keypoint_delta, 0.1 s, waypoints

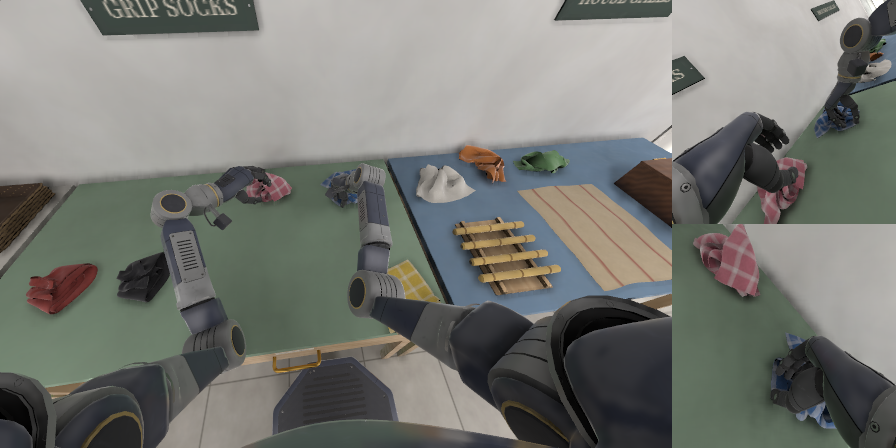R 12 591 572, -4 100 8, -48 -9 87, 21, tips 15 24 125, 21 59 126, 4 61 125, -12 62 122, -27 63 109. L -216 459 480, 32 82 47, -46 57 -68, 37, tips 15 -21 124, 21 -73 125, 4 -73 125, -12 -73 121, -28 -76 110. Base. Camera 1409, 0 79 61, 100 0 0

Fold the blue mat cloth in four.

R499506501493499515505500493t501508500i500494499m500495500r500495500l500494500 L501500502495503494499499501t500500500r500500500l500500500 B500500500
